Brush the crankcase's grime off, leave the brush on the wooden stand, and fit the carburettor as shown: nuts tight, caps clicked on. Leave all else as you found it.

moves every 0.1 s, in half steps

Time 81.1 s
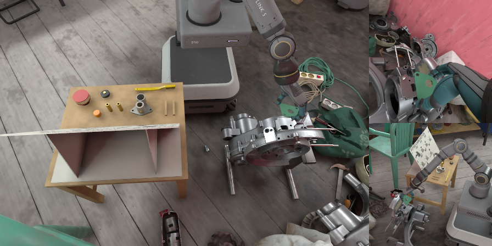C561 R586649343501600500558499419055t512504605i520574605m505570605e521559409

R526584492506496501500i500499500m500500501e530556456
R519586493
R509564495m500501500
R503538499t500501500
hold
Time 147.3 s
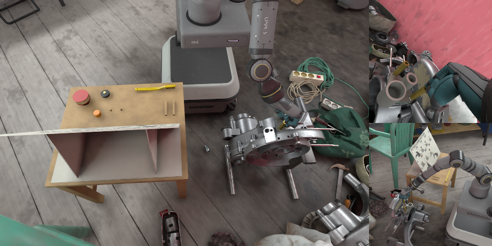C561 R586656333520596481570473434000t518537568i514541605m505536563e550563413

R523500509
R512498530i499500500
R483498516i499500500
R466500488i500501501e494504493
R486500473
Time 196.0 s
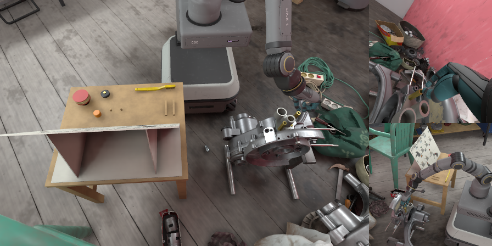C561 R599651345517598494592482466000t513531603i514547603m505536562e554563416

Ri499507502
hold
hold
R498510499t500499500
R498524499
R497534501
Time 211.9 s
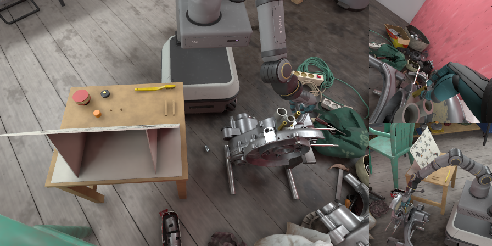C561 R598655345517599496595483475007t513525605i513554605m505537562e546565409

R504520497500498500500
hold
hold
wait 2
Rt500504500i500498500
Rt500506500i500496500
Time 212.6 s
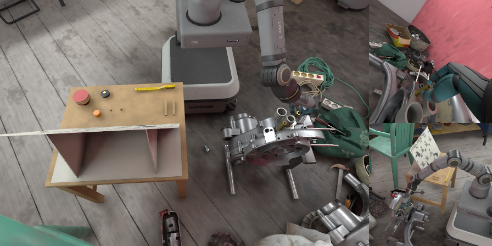C561 R599658345517599496595483476007t513525605i513554605m505537562e546567408

Rt500506500
Rt500501499i500496500
Rt500500499i500496500
Rt501511497i501493498
Rt502520493i503485493m500500497
Rt503527489i504479489
hold
Rt503524489m501500497
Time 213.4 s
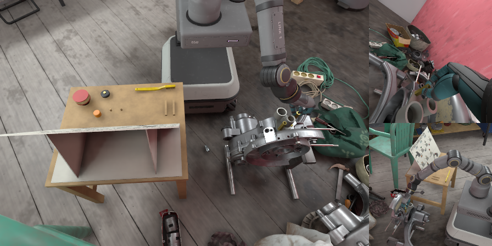C561 R599658345516599496595483475000t513530604i514549605m505537559e546567408

hold
Ri503479490m500500497
hold
Rm500500497
hold
R500498500498502499500t503526488i504476488m500500498
R502498501498516499500t503528487i504475487m500501498
R502498501499532497500t504528486i505474486
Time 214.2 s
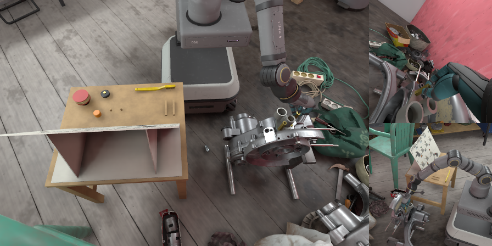C561 R599658345516599496595483475000t513530604i514549605m505537554e546566408

R502498501501546498500
R502498501500552500500
R502496501500556500500
R501498503500554500500
R499498502500540500500
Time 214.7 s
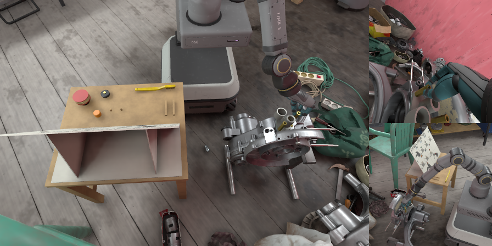C561 R599658345515598490581482444000t509530604i514547605m505538553e546561413

hold
Rt511529486i505476487
hold
hold
hold
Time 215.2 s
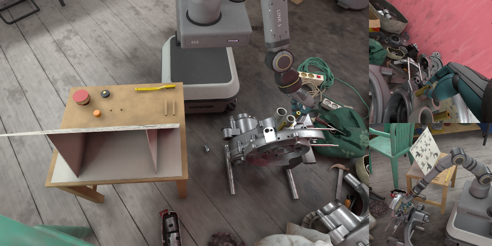C561 R599658346513598489575483437000t508530604i514548605m505538553e547560414

R498498499500510500500
R500498500500520500500
R500498500500528500500t513529486
R500496500500530500500
R500496500500522500500
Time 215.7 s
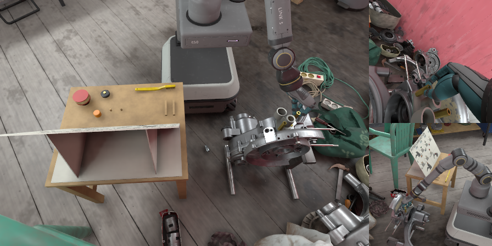C561 R599658346512599488567483428000t507531604i514548605m505538553e550560417

R500496500500514500500
hold
Rt516529485i505477487
hold
hold
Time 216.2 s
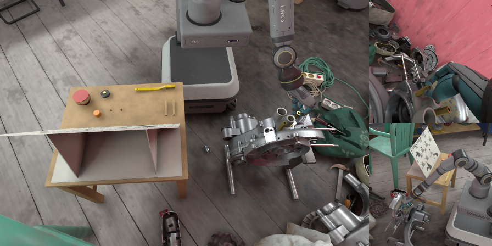C561 R599658346511599487563483424000t507531604i514547604m505538553e552559419

hold
Rt517529485i505478488
R497496501
hold
Rt518530484
hold
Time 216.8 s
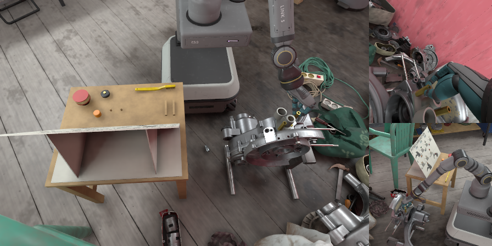C561 R599658346511599487563483424000t507531604i514548604m505538553e552559419

hold
R499496502500510500500
R500496500500520500500
R500496500500528500500
R500496500498530499500t518530484
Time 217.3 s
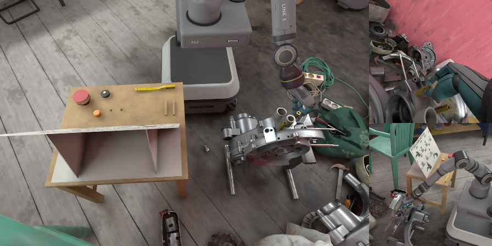C561 R599658346510599486558483420000t508531604i514548605m505538553e556559421

R500496500498524499500
hold
hold
hold
hold
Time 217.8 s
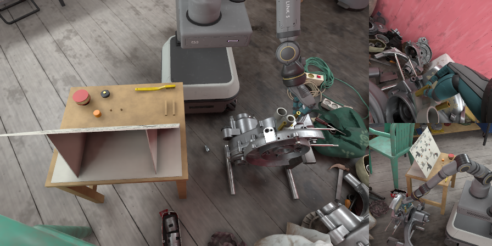C561 R599658346508599485549483415000t508531604i514548605m505538553e560560425

hold
R500496500501510498500
R500496500501518498500
R500496500501526498500
R498496499500528500500
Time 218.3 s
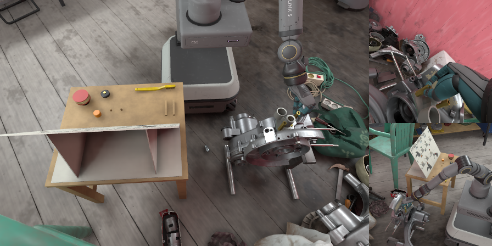C561 R599658346508599485543483411000t508531604i514548605m505538553e563561427

hold
hold
R497496501498506499500
hold
hold
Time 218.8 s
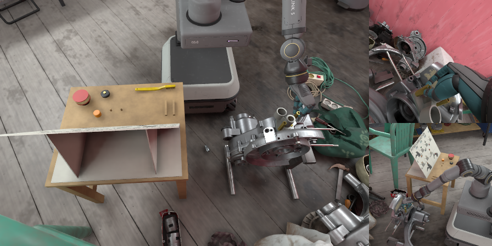C561 R599658345506598484536483408000t508531604i514548605m505538553e566562430

hold
R498496499500510500500
R498496499500520500500
R500496500500526500500
R500496500500528500500
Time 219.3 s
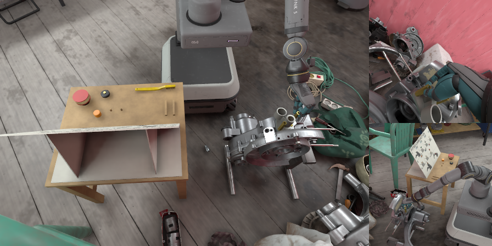C561 R599658345505599484527483405000t508531604i514548605m505538553e569564433

R500496500500522500500
hold
hold
hold
hold
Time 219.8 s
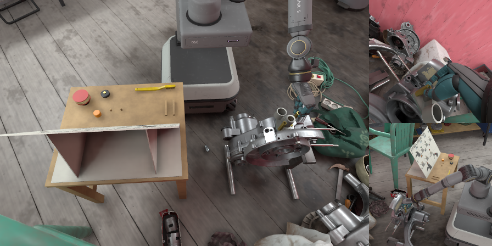C561 R599658345503599483521483404000t508531604i514548605m505538553e572566436

R497496501498510499500
R497496501498518499500
R500496500500526500500
R500496500500528500500
R500496500501522498500
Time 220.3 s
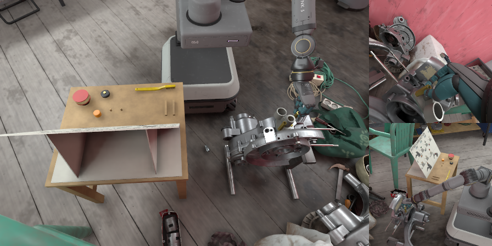C561 R599658345501599483509483402000t507531604i514548605m505538553e576569439

hold
R497496501
hold
Rt495513493i504480489
Rt491501501i504482490
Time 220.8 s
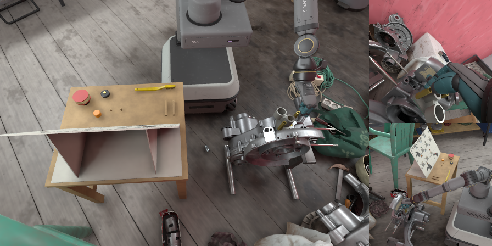C561 R600658345502598483505483402000t524556592i515541602m505538553e577571440

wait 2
Rt492499501i504482489
hold
Rt492498502i504483491m500500499
Rt491491507i501491495m500501498
Rt491484509i499498498
R494496504t491479511i498505500
R495486502t491479510i498505500m500499502
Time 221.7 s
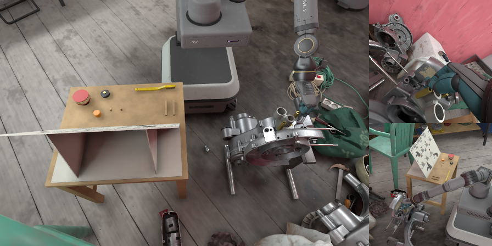C561 R600657345502598483505483402000t523550597i514545603m506539551e577571441

R496476500m500499504
R499470497t493490503i499499499m500499504
R499472497t495500499i500494498m500499503
Ri500495499m500500501
Rt498502499i500497500m500500499
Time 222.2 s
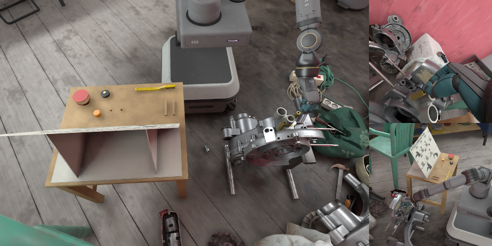C561 R600653345501599483504483402000t516536604i514546603m506537555e575568441

R500496500t499501500i500499501
Rt498499501i499505502m500499507
Rt498501501i500501502
hold
Rt499502500i500497500
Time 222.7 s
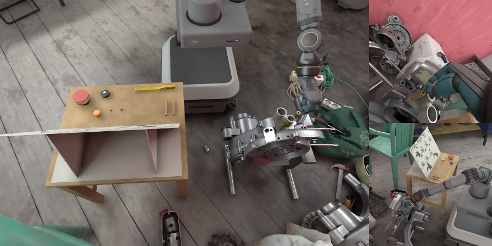C561 R600652345501599483505483402000t513535604i513549605m506536561e575568441

Ri500495500
hold
Ri501495500
Rt500499500i500498499
Rt500495500i500503500
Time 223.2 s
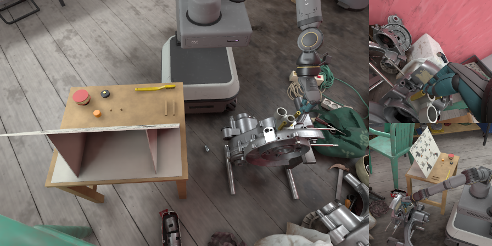C561 R600652345501599483505483402000t512535605i514544606m506536562e575568441

Rt500491500i499509500
Rt500491499i499511500
Ri499508499
hold
Rt500499500
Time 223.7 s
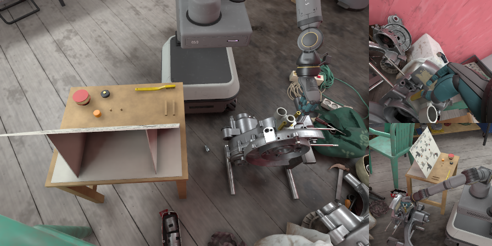C561 R600652345501599483505483402008t512525604i513553605m506536562e575568441

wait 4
R498500499
hold
hold
R497500501500480500500
R496502500500458500500
R491502500500430500500
R493498501500412500500e367434388
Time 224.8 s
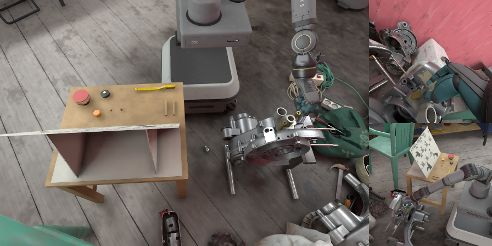C561 R599654345503599484521484404008t512525604i513554605m506536562e570563435

R496492500499406497500e349446384
R500486500499410497500e345468388
R500486500498416495500e349492399
R498494499498430495500e370510414
R496506498498444495500
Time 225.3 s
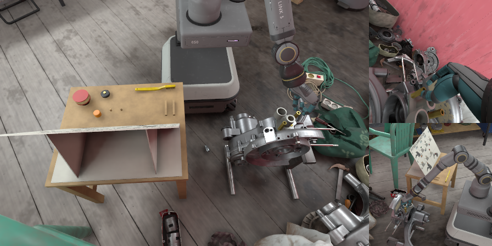C561 R599654345511599488570484431008t512525604i513554605m506536562e543557415

R496522498499464497500
R496530498e472528467
R498526499
hold
hold
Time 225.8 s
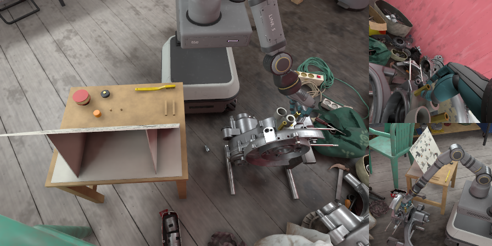C561 R599658345514598490580483443008t512525604i513554605m506536562e536562408

hold
hold
Rt500501500i500499500
Rt500505500i500495500
R499498502
Rt500505500i500495500
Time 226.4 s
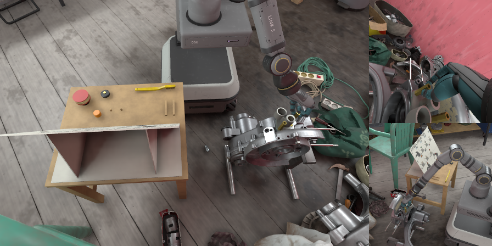C561 R599658345514598490580483443003t512528605i513551606m506536562e536562408

Rt500501500i500497500
Rt501509497i502490497m500500499
Rt502517493i503482492m500500497
Rt503522490i504478489
Rm500500497
Rt502521491i504478489m500500497
hold
Rm500500497
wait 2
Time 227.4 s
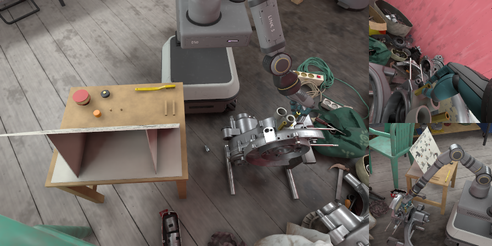C561 R599658345514598490580483443000t513530604i514549605m506537556e536562408

R501500503500518500500t503524489i504475487m500500498e529490518
R503500504500536500500t503526488i504473486
R503500504500554500500t503527487i505473485m500501498
R503500504500566500500
R501500503500574500500t506527487
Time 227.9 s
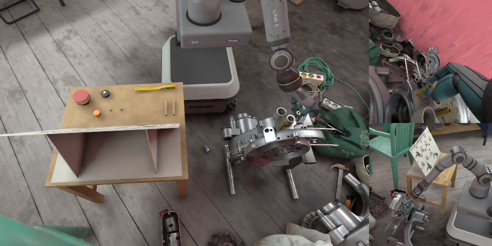C561 R599658346512599488568483429000t510531604i513548605m506537553e548559415

R502498501499578502500
R502496501497566501500
R503494499497544501500
Rt511525488
R500496500498510499500
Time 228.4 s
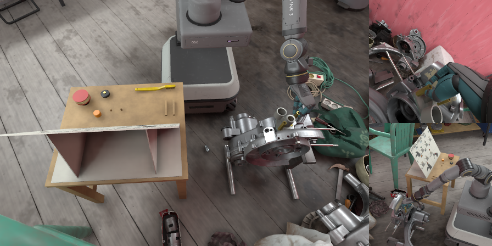C561 R599658346506599484533483407000t506531603i514548605m506538553e566563430

Rt513526488i505474486
hold
Rt514526487
R498498499500506500500
R500498500500518500500
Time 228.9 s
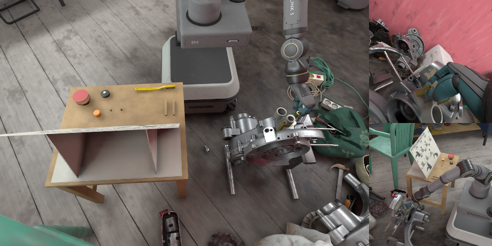C561 R599658346506598484531483407000t507531603i514547605m506538553e568563431

R500498500500528500500t515527487
R500498500500536500500
R500496500500532500500
Rt517527486
hold
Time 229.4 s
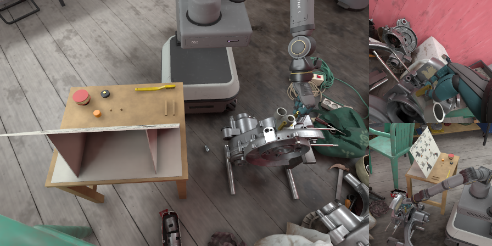C561 R599658345502599483513483402000t506532603i515547605m506538553e575569438

hold
hold
Rt519527486
hold
R499498502500506500500t520528485
R500498500500514500500
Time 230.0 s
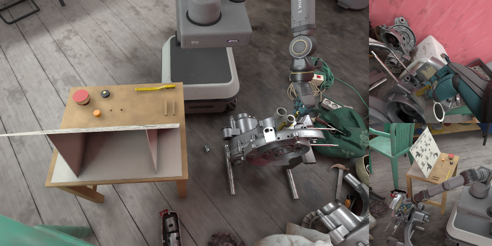C561 R599658345502599483511483402000t506531603i515547605m506538553e576570439

R500498500500522500500
R502496501498528499500
R502496501498524499500
hold
R500496500500510500500
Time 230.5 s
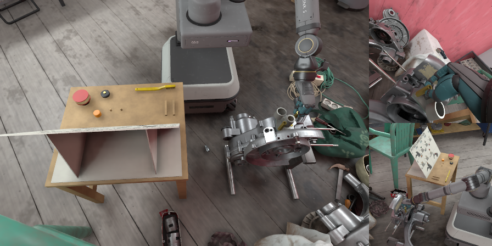C561 R600658345500598482498482402000t505531603i515546605m506538553e580575444

hold
hold
hold
hold
R499498502500508500500
R500498500500514500500
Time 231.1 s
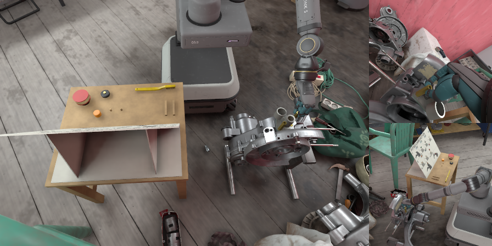C561 R600658345499598483496483402000t505531603i515546605m506538553e581576444

R500498500501520498500
R500498500501522498500
hold
R499496502500510500500
hold
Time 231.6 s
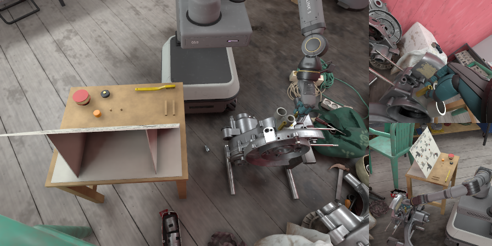C561 R600658345498599483485483403000t503532602i515545604m506538553e583580446

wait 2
Rt515522491i502481491
Rt506507498i500494497
Rt500499500i500501500
Rt501498500i500501500
Rt502497500i500502500
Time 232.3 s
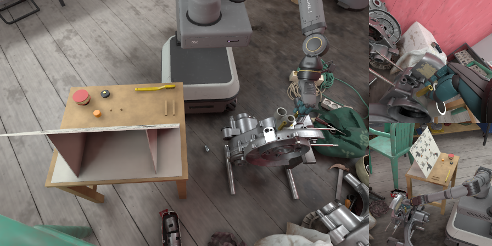C561 R600658345497598483484483403000t502531602i515547605m506538553e583580446

Rt502498500
Rt501496500i499503499
Ri499503499
R498500499
Ri500502500
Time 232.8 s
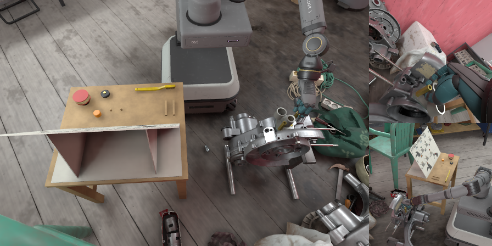C561 R600658345497599483484483403006t503526602i515552604m506538553e583580446

R500498500i500501500
R498486499i500499500
R498472499t504499502i499500501m500499504
R498462499t507499502i499501501m500500505
R500462500m500500505
R500472500t505500500i499501500
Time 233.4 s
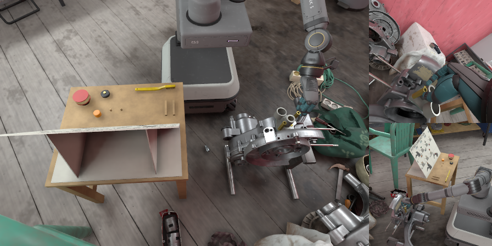C561 R600654345497599483484483403007t508525604i514553605m506537557e582578447

Rt503500500
Rm500500502
hold
R498498499t501500500
Rm499500502
R496500498500498500500
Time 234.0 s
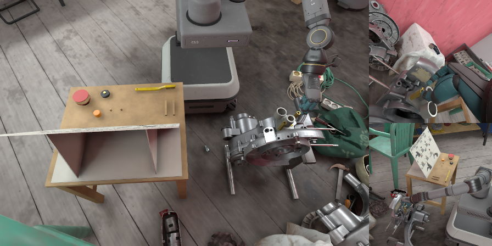C561 R600652345497599483484483403008t512525604i513554605m505537561e582576447

R488500492500480500500
R479502488500458500500m500500501
R469502481500438500500
R463502480500422500500
R466498479501418498500
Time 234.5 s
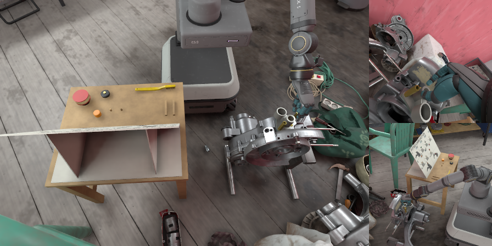C561 R594654343501599484516484403008t512525604i513554605m505537562e573566438

R472492480499422497500
R476486480497426496500e331454384
R478486481497430496500e328480396
R477488483500436496500
R477490483500440496500
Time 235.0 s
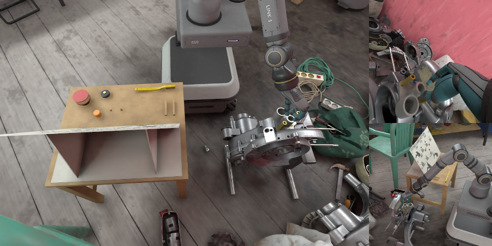C561 R590654340508599487556485418008t512525604i513554605m505537562e542557415

R477490483500444496500
R474486476498446495500
R472486471496448494500e299646438
R467490467494452493500
R473506474496464494500
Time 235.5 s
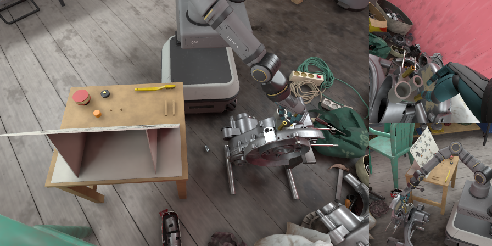C561 R587654337512599491582485444008t512525604i513554605m505537562e505576400

R483524485
R492524494
R496518498
hold
hold
